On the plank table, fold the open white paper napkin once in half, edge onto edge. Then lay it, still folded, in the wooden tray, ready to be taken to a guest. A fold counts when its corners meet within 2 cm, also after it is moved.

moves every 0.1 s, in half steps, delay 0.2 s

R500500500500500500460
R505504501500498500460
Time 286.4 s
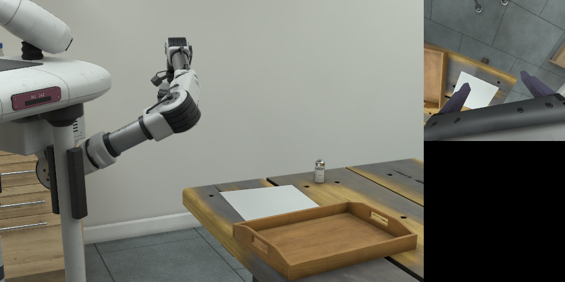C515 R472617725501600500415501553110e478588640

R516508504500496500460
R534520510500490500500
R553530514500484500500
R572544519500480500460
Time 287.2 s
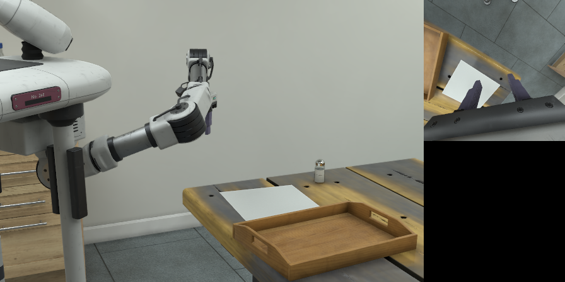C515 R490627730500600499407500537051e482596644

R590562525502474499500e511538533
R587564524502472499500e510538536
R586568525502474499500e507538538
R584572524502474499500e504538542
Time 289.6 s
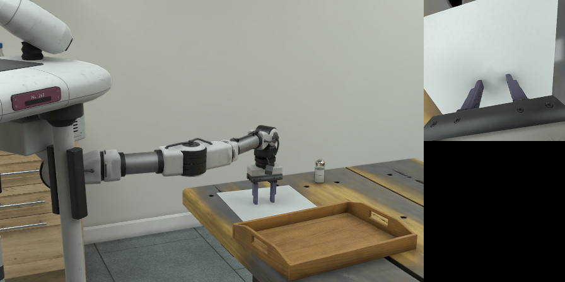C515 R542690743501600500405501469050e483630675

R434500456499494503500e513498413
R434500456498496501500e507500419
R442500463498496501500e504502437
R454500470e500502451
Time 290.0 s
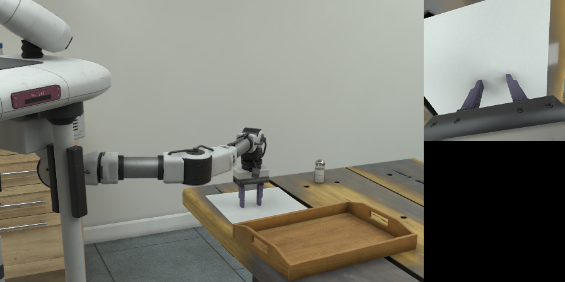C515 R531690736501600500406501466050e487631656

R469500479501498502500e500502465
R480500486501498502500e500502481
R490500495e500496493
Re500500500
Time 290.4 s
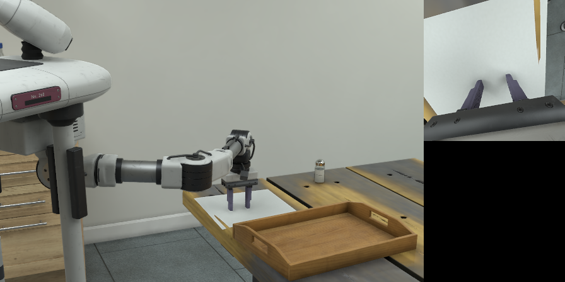C515 R520691729501600500407501463050e488631645

hold
hold
hold
hold
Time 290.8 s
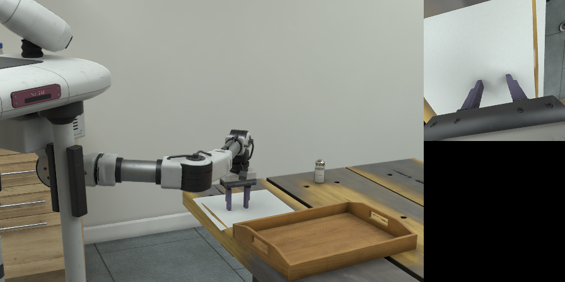C515 R519690729500600500407500463050e488631644

R500504500
R500508500
R497510499
R493510497500498500500
R490510495498496501500
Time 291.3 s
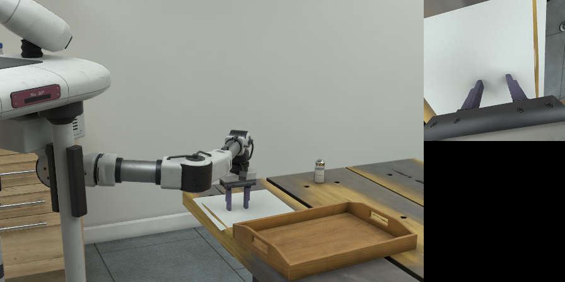C515 R519691729500600500407500463050e488632644

R486510492498496501500
R489508493
R492508495501498502500
hold
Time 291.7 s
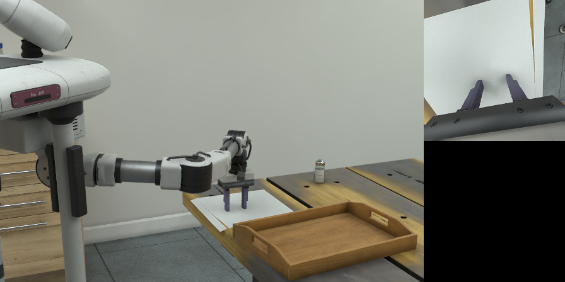C515 R518691728501600500408501461050e487632643

hold
R497510499
hold
R497508499
R497504499501500497500
R495498499502500492500
R492488498505500485500
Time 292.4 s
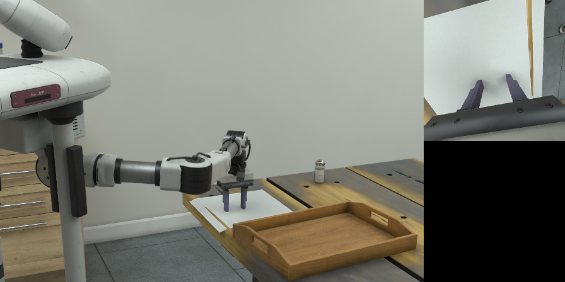C515 R517691727500600501408501461050e487632642

R488476496508500479500
R480468491513500471500
R474468488514500466500e493474441
R466472486514500466500e490478445
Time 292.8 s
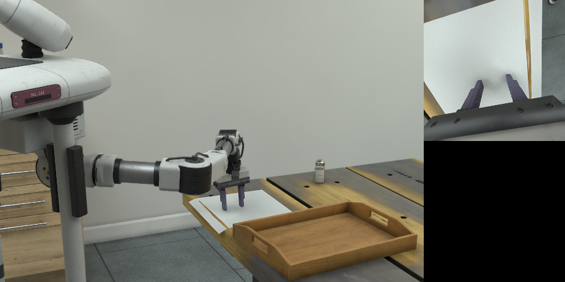C515 R515688727510599504409511461050e487630637

R461476486514502466500e490486452
R458482485514502466500e489490455
R458488485514500466500
R459494483514500466500
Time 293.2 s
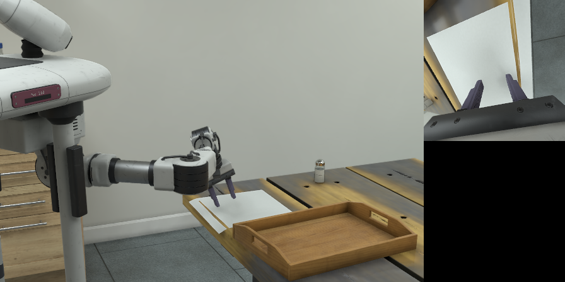C515 R510682725532594513414534463050e485626625

R457494484514502466500
R457500484514502466500
R457506484513500464500
R458512485513500464500
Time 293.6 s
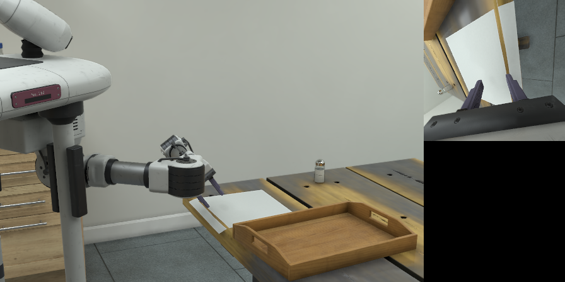C515 R499680721557579524428562470050e483626618

R459516487514502466500
R465526489514502466500
R470532490514502466500
R484536496513500467500
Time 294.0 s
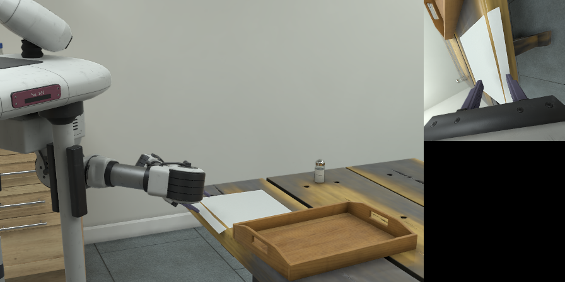C515 R490682718575559531446581477050e483631618

R498536501514500468500
R516532507511500472500
R529524513508500479500
R540512516e502498515
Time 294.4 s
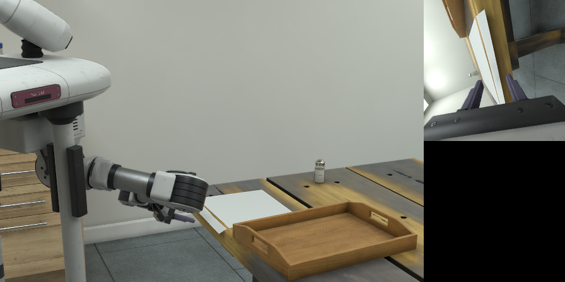C515 R486689716586536536467593487050e484639625

R541504517501500497500
R533498513
R521496508
R512496504
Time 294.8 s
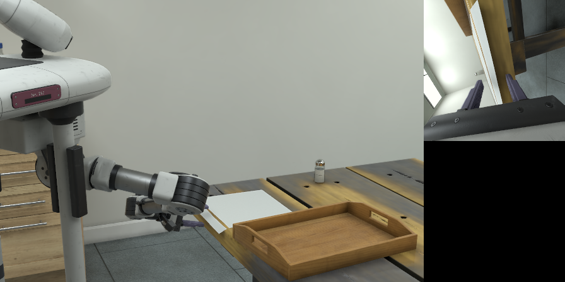C515 R493692720589526537476597490050e485640628

hold
hold
R500498500500500500460
R500496500502500499460
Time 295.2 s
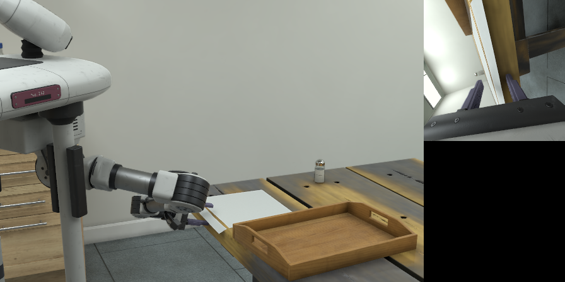C515 R496692721589526537476597490050e485639627

R500496500502500499460
R500496500
R500494500
R503490501499502498460
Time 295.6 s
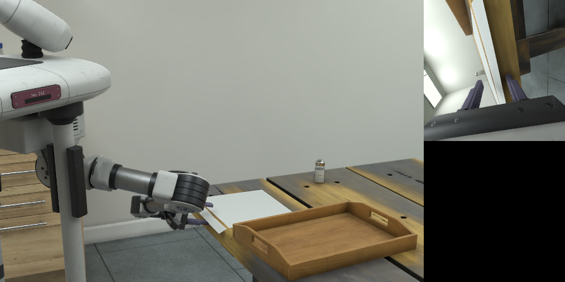C515 R496691721589526537476597490047e485639627

R505488501501502497500
hold
R505496501
hold
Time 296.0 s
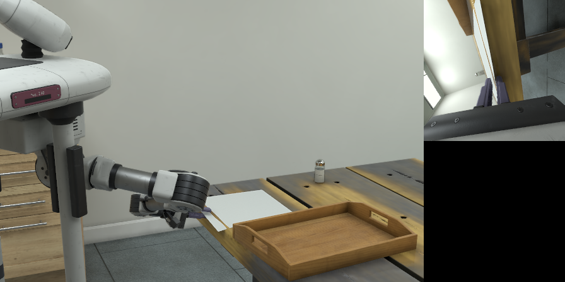C515 R496691720589526537476596490010e485639627

hold
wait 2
R503494501499500503500
R503490501498500508500
R507484503493500519500
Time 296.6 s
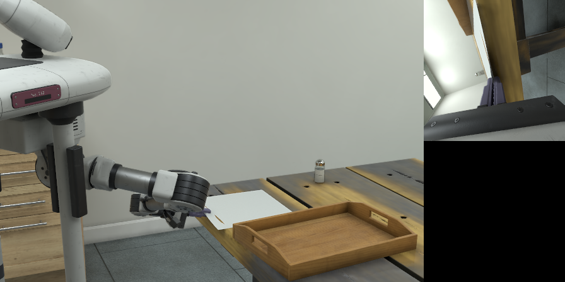C515 R496690720589527537475596490002e485639627

R510480505489500528500
R513478506486500532500e499454482
R513478506487500533500e499452482
R515476505487500533500
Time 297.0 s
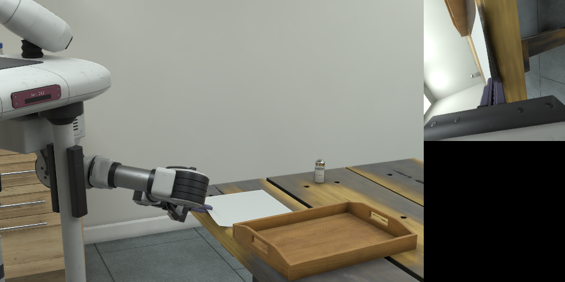C515 R497687721585539535464592485002e484634624

R515476505487498536500
R513478506487498536500
R513480506487500536500
R514482508486500534500
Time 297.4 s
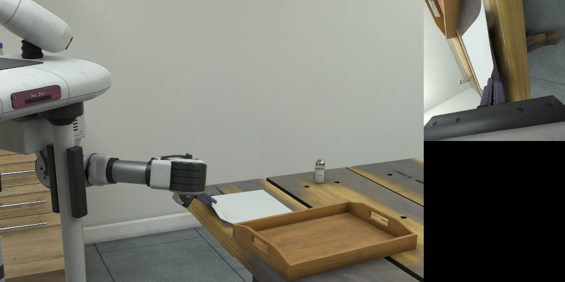C515 R500682722573562530443579477002e484625621

R514482508486500534500e502470511
R516480507487500536500e501470518
R516476507487500536500
R517474508487498536500
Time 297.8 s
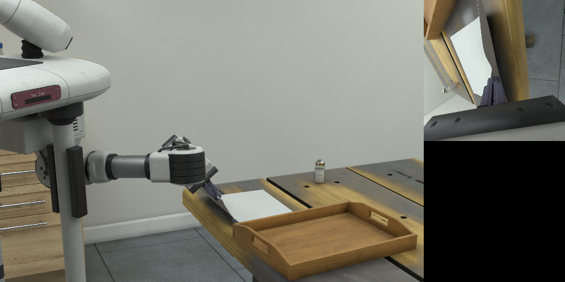C515 R504678724555580523426560470002e484618622

R520472509486498534500
R525470511487500533500
R528470511488500531500
R525476511492500521500
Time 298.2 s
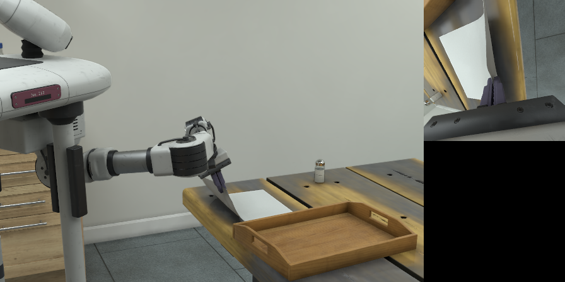C515 R508673725533594514413535465002e484614627

R517482508496500512500
R509492504
hold
hold
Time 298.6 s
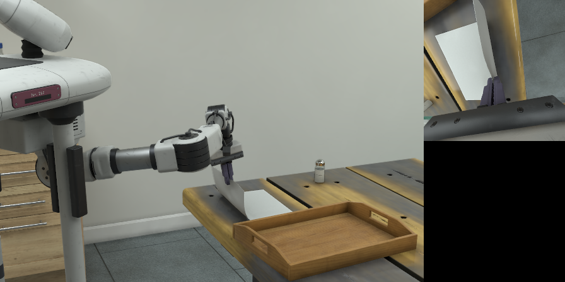C515 R513668728517598508409518463002e486614634

hold
R500500500
hold
hold
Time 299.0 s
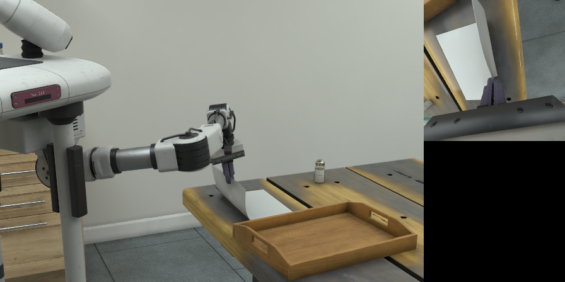C515 R514667728517598508409518463002e486614635

hold
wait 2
R507496503498500504500
R519488507497500507500
R536480513496500509500e502490534
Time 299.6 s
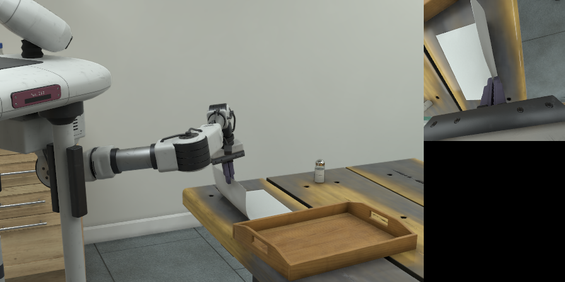C515 R514667728517598508409518463002e486614635

R552478520496500509500e502486550
R562482525496500509500
R568492527496500509500
R570504527497502507500
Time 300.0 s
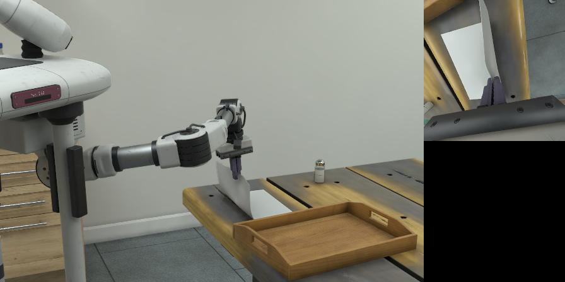C515 R521664730511599505408512463002e486612642

R571516529498502504500
R568530527499500503500
R564542524
R556552520
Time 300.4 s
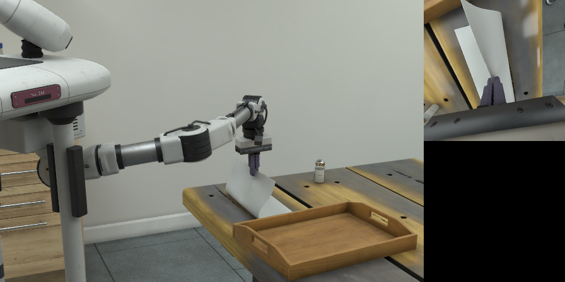C515 R535664736505600503407505463002e486614658

R546554519
R532544511
R519528507
R508514502
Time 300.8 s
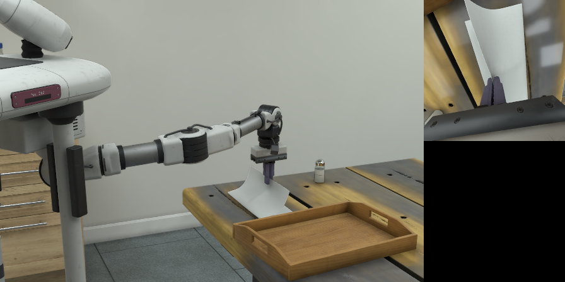C515 R547673741504600503407505463002e484620673

hold
R502500499500502500500
R500500500
hold
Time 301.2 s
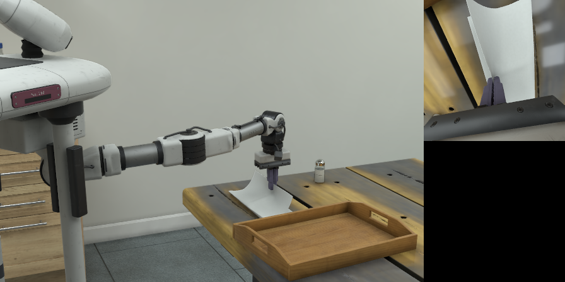C515 R550677742505600502407505463002e483622676

hold
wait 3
R503504501499500498540
R507508503501500497540
R507512503501500497540
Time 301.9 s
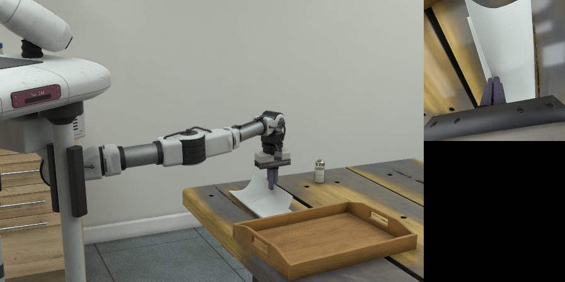C515 R550677742505600503407505464002e483623677

R507512503501500497540
R507510503501500497540
R507508503501500497537
R509502504
